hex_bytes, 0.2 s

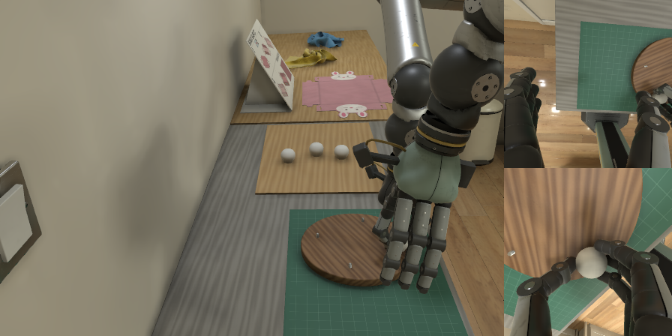R 249 570 772, -1 100 0, 85 1 53, 34, tips 0 -22 144, 23 17 145, 0 30 147, -23 16 145. L 170 392 528, -25 97 4, 11 -1 99, 126, tips 0 76 145, 23 -74 147, 0 -74 147, -23 -74 147. Base. Camera 617, -3 45 89, 100 7 0

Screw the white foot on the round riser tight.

81B8158007F680CD33D98800800800800800800800800800800800800800800800800800800000800800800800800800800800800800800800800800800
